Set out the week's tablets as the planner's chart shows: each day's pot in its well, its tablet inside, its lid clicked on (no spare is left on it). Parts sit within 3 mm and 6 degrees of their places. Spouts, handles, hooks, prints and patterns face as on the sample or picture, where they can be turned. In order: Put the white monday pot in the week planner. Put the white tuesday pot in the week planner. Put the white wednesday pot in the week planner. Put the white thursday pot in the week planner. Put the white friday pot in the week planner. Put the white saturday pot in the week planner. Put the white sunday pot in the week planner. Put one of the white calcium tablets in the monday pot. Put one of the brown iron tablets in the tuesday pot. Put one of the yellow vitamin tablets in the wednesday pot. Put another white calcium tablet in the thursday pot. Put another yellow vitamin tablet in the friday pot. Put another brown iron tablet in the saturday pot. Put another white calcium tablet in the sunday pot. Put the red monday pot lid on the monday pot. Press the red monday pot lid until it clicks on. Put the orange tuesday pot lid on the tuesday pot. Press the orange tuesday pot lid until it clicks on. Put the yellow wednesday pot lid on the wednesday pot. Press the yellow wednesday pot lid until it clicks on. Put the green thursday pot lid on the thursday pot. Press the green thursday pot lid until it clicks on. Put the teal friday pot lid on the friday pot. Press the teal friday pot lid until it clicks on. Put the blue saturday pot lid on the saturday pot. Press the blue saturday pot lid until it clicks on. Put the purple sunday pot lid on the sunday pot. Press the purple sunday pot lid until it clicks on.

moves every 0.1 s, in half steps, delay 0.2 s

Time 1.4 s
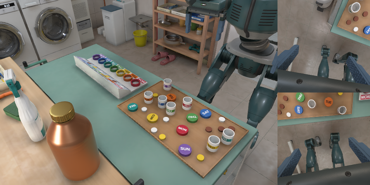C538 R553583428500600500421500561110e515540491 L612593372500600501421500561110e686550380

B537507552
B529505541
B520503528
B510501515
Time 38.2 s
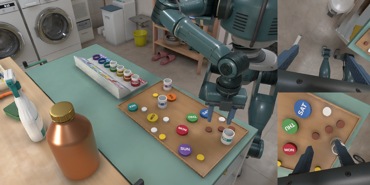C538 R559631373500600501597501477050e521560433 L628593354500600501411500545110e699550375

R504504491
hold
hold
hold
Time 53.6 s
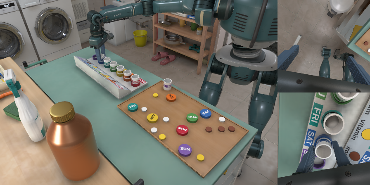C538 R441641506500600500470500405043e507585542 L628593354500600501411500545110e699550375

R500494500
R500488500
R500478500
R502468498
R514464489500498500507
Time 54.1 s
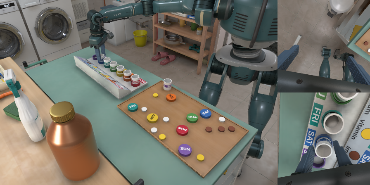C538 R442639506500600500469500405043e507585542 L628593354500600501411500545110e699550375

R534468475
R559478458500498500500e515516513
R584488439500496500500
R601496423500494500500
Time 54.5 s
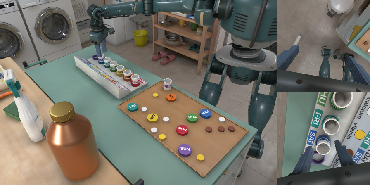C538 R445633503500600500470500404050e508585543 L628593354500600501411500545110e699550375

R610500418500492500500
R612502415500492498500
R614502413500492498500
R614502413498494498500
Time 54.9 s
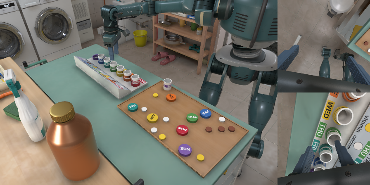C538 R465631488499600500474500403050e511587546 L628593354500600501411500545110e699550375

R616502413498494498500e469478467
R616502413498492498500e460474453
R616504413500492498500e449458435
R614506413500492498500
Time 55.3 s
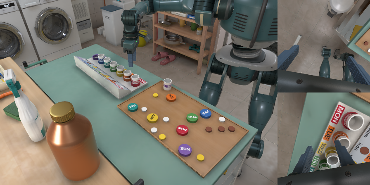C538 R488631471499600500479500402050e507583543 L628593354500600501411500545110e699550375

R614508413500492498500
R603510423497494496500
R582510439497496496500
R555508459
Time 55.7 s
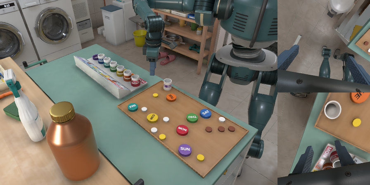C538 R512631453499600501485501401050e495572525 L628593354500600501411500545110e699550375

R528506478498498498500
R511504492
hold
hold
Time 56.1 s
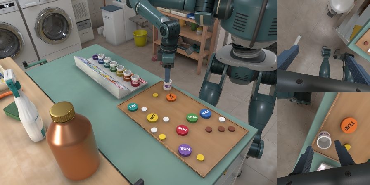C538 R524633444500600500486500401050e491565510 L628593354500600501411500545110e699550375

hold
R500512500
R500524498
R500532498502500500500
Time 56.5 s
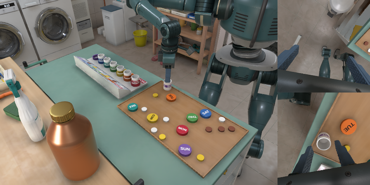C538 R524634444500600499487499401050e491565509 L628593354500600501411500545110e699550375

R500532500
R502526500
R500516500
hold
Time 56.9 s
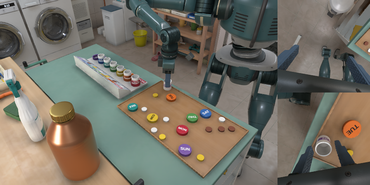C538 R524640444500600500486500401050e490566507 L628593354500600501411500545110e699550375

hold
R500500500500500500483
hold
hold
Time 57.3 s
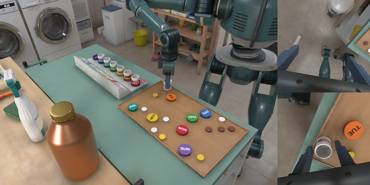C538 R524641444500600500486500401049e490566507 L628593354500600501411500545110e699550375

R500502500
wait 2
R498490500
R493478505
R475460519498504500500
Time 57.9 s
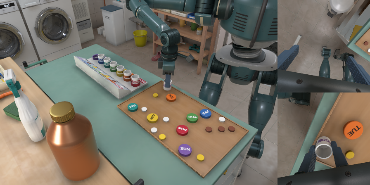C538 R524641444500600500486500401034e490566507 L628593354500600501411500545110e699550375

R452448536500506500500
R423442557500510502500
R405446575502514502500
R395460587502516500500
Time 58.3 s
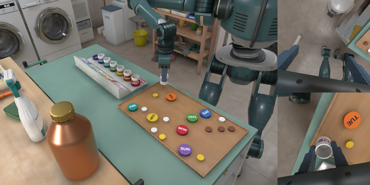C538 R519633447500600500484500401034e492568517 L628593354500600501411500545110e699550375

R389474591502514500500e555558585
R387488591502514502500e552554567
R389496589502516502500e542534549
R389500589502516502500e532508537
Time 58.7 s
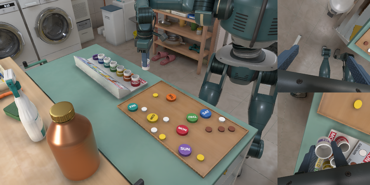C538 R498625464501600500475500403034e503579538 L628593354500600501411500545110e699550375

R387500589502514502500e524494530
R387500589500514502500e514484518
R386500587500514502500e503482507
R386500587500516502500e493488495
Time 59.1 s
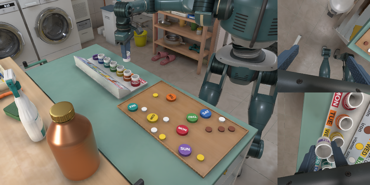C538 R475624483501600500465500406034e510583547 L628593354500600501411500545110e699550375

R386502587502516502500e482490483
R388506585502514502500e475484474
R395510577500512502500e469480467
R414516563500510502500e471482467
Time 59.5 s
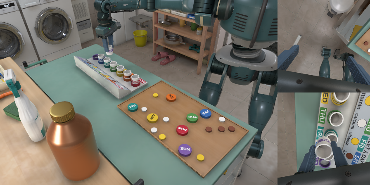C538 R452625501501600499454500411034e510581547 L628593354500600501411500545110e699550375

R437520545502508502500e478486470
R462520526e486494478
R481514510503502504500
R492508502
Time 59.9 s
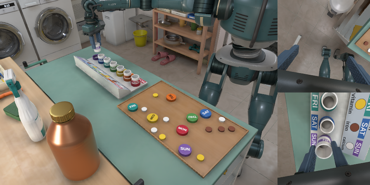C538 R434628515501600499448500415034e504577540 L628593354500600501411500545110e699550375

hold
hold
hold
R500510500
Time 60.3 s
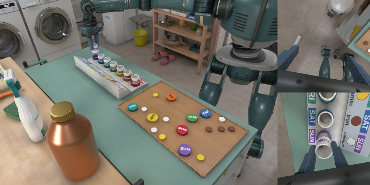C538 R432630517500600500447500415034e503577539 L628593354500600501411500545110e699550375

R500522500
R500530502
R498532500
R498526500
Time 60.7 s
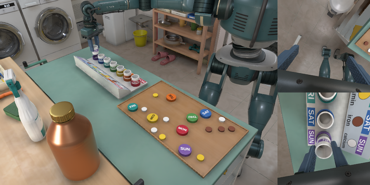C538 R432633517500600501447500415034e503577539 L628593354500600501411500545110e699550375

R500520500498500500500
R500516500
R500518500
R500514498
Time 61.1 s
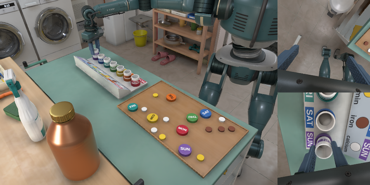C538 R432638517500600500447500415034e503577539 L628593354500600501411500545110e699550375

R500508500
hold
hold
R500502500500500500509
hold
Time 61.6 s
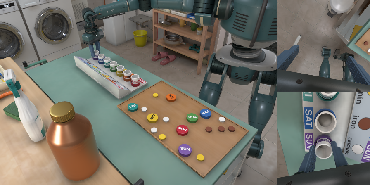C538 R432640517500600500447500415034e503577539 L628593354500600501411500545110e699550375

hold
hold
R500498500
R500484500
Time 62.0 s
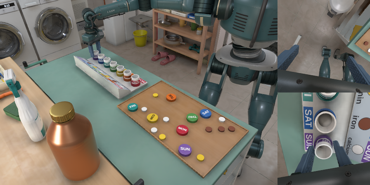C538 R432641517500600500447500415043e503577539 L628593354500600501411500545110e699550375

R503466495
R511448482500498500500
R523444463500496500493
R540458433500494500500e505508507
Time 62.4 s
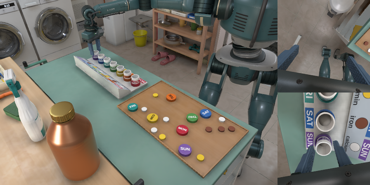C538 R432636516500600500447500415043e503577539 L628593354500600501411500545110e699550375

R556478408500492500500
R564490390500490500500
R571498382502490498500
R572500376500488498500
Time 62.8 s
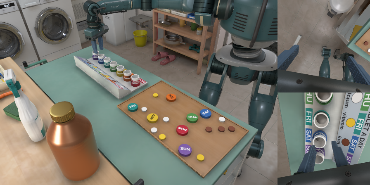C538 R441628501499600500451499413036e505578541 L628593354500600501411500545110e699550375

R574502376500488498500
R574502378498488498500
R574502378498488500500
R574500376498490500500
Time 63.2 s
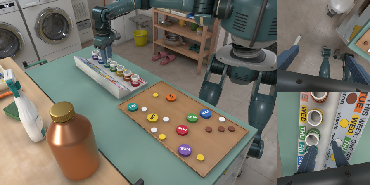C538 R457628475500600501459500409036e501575536 L628593354500600501411500545110e699550375

R574500378500490498500
R574500378500488498500
R572502378500488498500e473470403
R574504378498488498500e480464394
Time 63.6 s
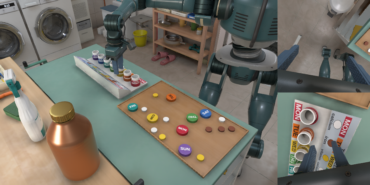C538 R472627450500600501466501406036e494571523 L628593354500600501411500545110e699550375

R573508380498488498500e487470389
R569520385498490500500
R565536394498490498500
R550546421500492498500
